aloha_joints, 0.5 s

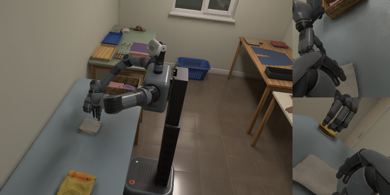R joints 66 49 -99 80 -9 33 70, 547 0 896, 2 35 -94, 5 93 35, 28, tips 17 25 124, 26 69 125, 6 69 125, -15 69 121. L joints 94 82 -112 138 78 -35 7, 428 141 966, -6 20 -98, -37 91 21, 28, tips 17 -25 124, 26 -69 124, 6 -69 125, -15 -69 121. Torso joints 711. Base. Camera -18 1423 2098, 7 -82 -57, -98 -15 9
[1.646, 1.429, -1.962, 2.401, 1.365, -0.615, 0.119, 0.29, 0.017, -0.025, 0.124, 0.026, -0.069, 0.124, 0.006, -0.069, 0.125, -0.015, -0.069, 0.121, 1.155, 0.859, -1.723, 1.400, -0.149, 0.573, 1.220, 0.29, 0.017, 0.025, 0.124, 0.026, 0.069, 0.125, 0.006, 0.069, 0.125, -0.015, 0.069, 0.121, 0.711, 0.000, 0.000, 0.000]

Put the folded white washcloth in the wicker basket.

[1.610, 1.801, -1.979, 2.470, 1.536, -0.579, -0.149, 0.28, 0.017, -0.025, 0.123, 0.026, -0.069, 0.124, 0.006, -0.069, 0.125, -0.015, -0.069, 0.121, 1.246, 0.851, -1.804, 1.440, -0.195, 0.517, 1.323, 0.29, 0.017, 0.024, 0.124, 0.026, 0.069, 0.124, 0.006, 0.069, 0.125, -0.015, 0.069, 0.121, 0.711, 0.000, 0.000, 0.000]
